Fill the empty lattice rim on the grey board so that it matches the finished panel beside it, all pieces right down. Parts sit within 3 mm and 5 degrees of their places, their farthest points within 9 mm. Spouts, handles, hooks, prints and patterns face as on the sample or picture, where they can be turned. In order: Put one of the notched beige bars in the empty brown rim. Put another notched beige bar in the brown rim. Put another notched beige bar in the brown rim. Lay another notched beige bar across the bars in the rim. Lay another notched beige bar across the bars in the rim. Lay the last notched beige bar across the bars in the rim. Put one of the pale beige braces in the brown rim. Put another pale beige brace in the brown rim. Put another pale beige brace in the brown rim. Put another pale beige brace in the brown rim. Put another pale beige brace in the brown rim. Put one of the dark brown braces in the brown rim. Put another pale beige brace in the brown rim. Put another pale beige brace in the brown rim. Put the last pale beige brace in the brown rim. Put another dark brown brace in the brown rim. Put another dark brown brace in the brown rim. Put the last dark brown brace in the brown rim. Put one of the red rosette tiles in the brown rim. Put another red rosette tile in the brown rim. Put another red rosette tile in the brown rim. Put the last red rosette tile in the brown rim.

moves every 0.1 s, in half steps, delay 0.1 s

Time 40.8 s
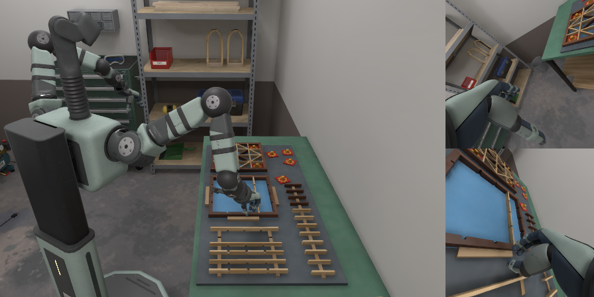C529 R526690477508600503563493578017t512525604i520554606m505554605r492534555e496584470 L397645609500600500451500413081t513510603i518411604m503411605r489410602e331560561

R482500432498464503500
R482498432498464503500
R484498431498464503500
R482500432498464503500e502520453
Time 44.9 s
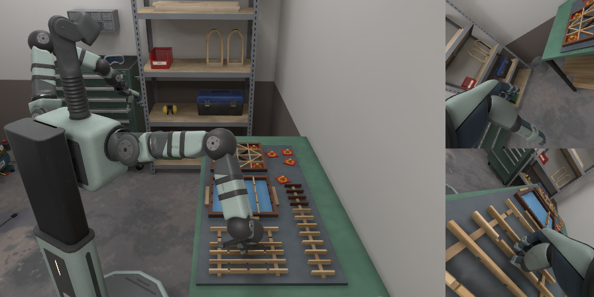C529 R518699441500600500499500600001t513533604i520546606m505547605r492534553e499603442 L397645609500600500451500413081t513510603i518411604m503411605r489410602e331560561

R498466503500504500500
R499460520500512500500r500500498
R500458538501522498500
R499470553501530498500
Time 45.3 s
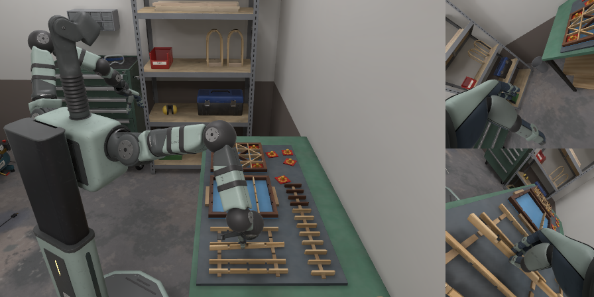C529 R519692442500600500503500600001t512532604i520545606m505546605r492534550e498597446 L397645609500600500451500413081t513510603i518411604m503411605r489410602e331560561

R500484564501536498500t502515494r500501498
R499494568500540500500
R500498567498540499500e495470547
R502498568500538497500e499478556
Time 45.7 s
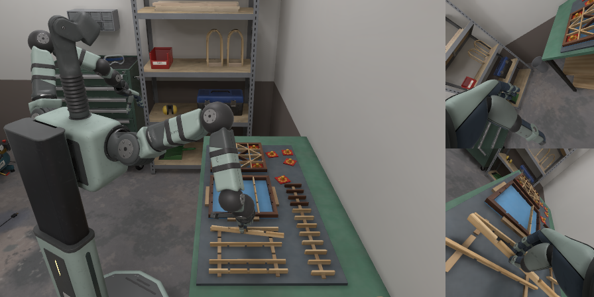C529 R519689456501600500529499596001t512532604i520545606m505546605r492535548e496588454 L397645609500600500451500413081t513510603i518411604m503411605r489410602e331560561

R502498568501538498500r500501499e495478555
R501498570501540498500
R499496568500540497500
R499496568500538497500
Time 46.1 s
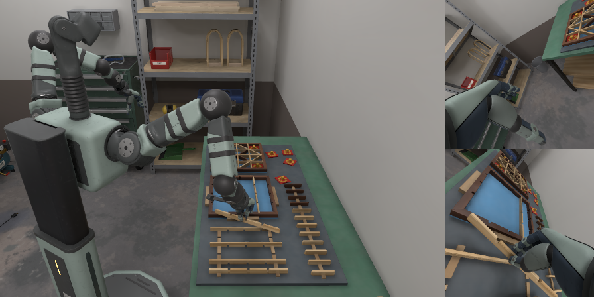C529 R519689470502600500555499584001t512532604i520545606m505546605r492536547e495583465 L397645609500600500451500413081t513510603i518411604m503411605r489410602e331560561

R499498568501538498500
R500498567501538498500
R502498568501540498500
R502496568501540498500e467486596
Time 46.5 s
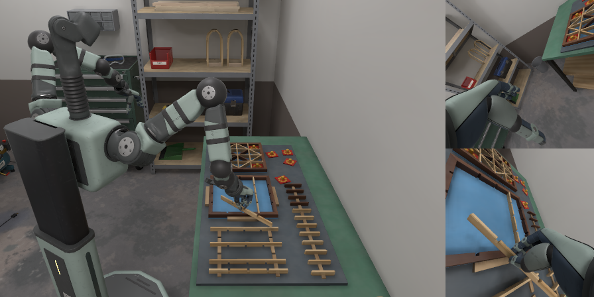C529 R520689485503600499576498565001t512532604i520545606m505546605r492536547e491578478 L397645609500600500451500413081t513510603i518411604m503411605r489410602e331560561

R501496570501540498500e452490615
R501496570501540498500e434500631
R501498570501540498500
R501498570501538498500
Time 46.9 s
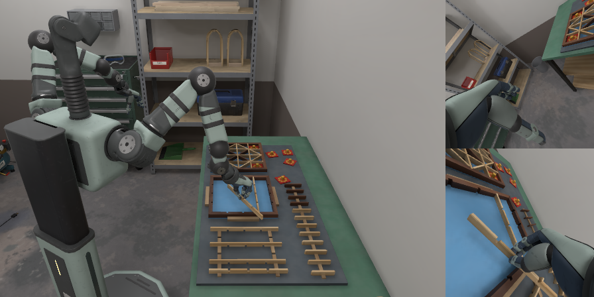C529 R520689500503600499592498540001t512532604i520545606m505546605r492536547e481576502 L397645609500600500451500413081t513510603i518411604m503411605r489410602e331560561

R500498567501538498500
R501500562501538498500
R502504555501536498500
R502510540501526498500
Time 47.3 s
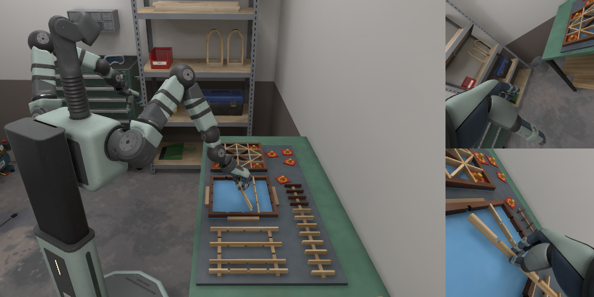C529 R520689516504600498599496511001t512532604i520545606m505546605r492536547e461582526 L397645609500600500451500413081t513510603i518411604m503411605r489410602e331560561

R501514524500516500500
R500514513500508500500t503515494m499493496
R500510503
R498504499
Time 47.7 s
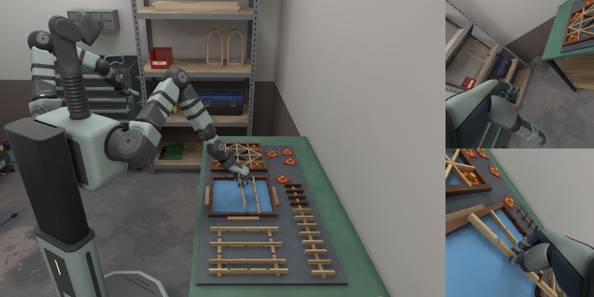C529 R521692521504600497600496500001t513532604i520545606m505546605r492536547e459585529 L397645609500600500451500413081t513510603i518411604m503411605r489410602e331560561

hold
hold
hold
R500500497500502500500
hold
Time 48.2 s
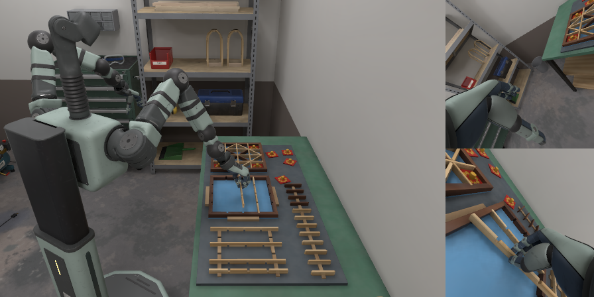C529 R521692521504600497600496500001t513532604i520545606m505546605r492536547e459586529 L397645609500600500451500413081t513510603i518411604m503411605r489410602e331560561

hold
R498498499
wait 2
R500502497
R500506497501502498500
R500508497
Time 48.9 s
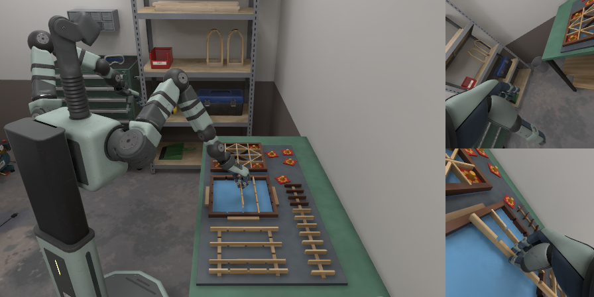C529 R521693521504600497600496499001t513532604i520545606m505546605r492536547e459586529 L397645609500600500451500413081t513510603i518411604m503411605r489410602e331560561

R500506497500502497500
R500504497
R498504499
R500504497
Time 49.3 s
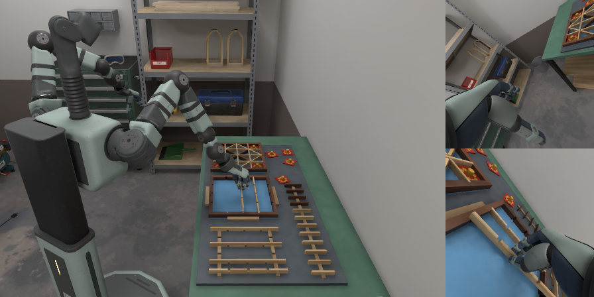C529 R521694521506600497600494498001t513532604i520545606m505546605r492536547e459588531 L397645609500600500451500413081t513510603i518411604m503411605r489410602e331560561

R500506497
R500508497
R498510499
hold
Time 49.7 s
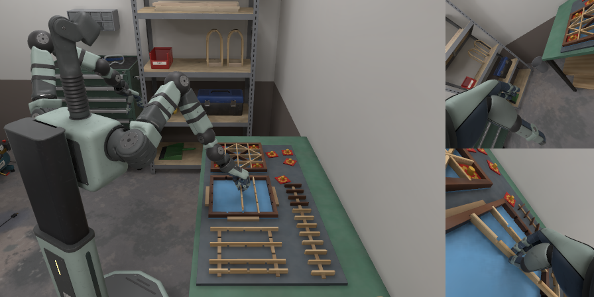C529 R521696521506600497600494498001t513532604i520545606m505546605r492536547e460590531 L397645609500600500451500413081t513510603i518411604m503411605r489410602e331560561

hold
hold
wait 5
R501496498
hold
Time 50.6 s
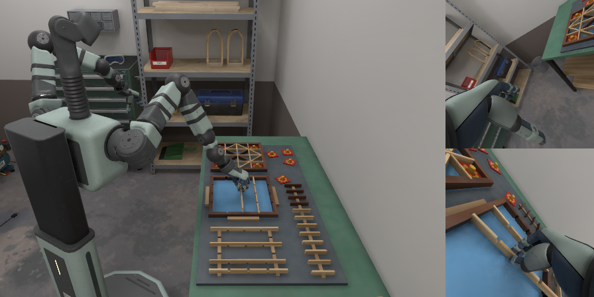C529 R521696521506600497600494498001t513532604i520545606m505546605r492536547e460590531 L397645609500600500451500413081t513510603i518411604m503411605r489410602e331560561

R498496499500500503500
R497496500501500506500
R498496499501500506500
R498498499499500504500t502515495i498490496m500494497
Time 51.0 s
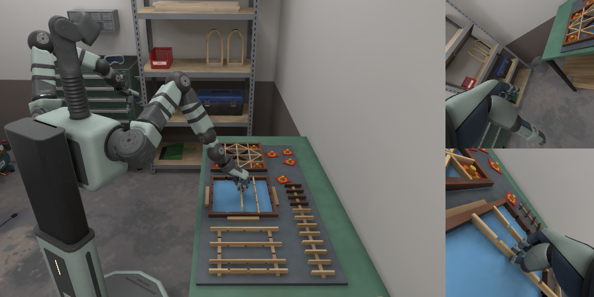C529 R521696521503600497600497498001t513532604i520545606m505546605r492536547e460589530 L397645609500600500451500413081t513510603i518411604m503411605r489410602e331560561

hold
hold
hold
hold
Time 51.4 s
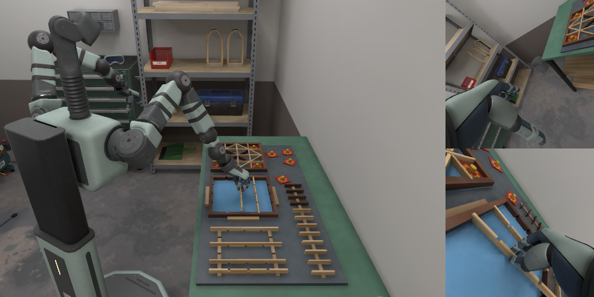C529 R521696521502600497600498498001t513532605i521545606m505546605r492536547e461588530 L397645609500600500451500413081t513510603i518411604m503411605r489410602e331560561

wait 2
R500500500500498500500
R501500498501496498500
R501502498
hold
R498504499
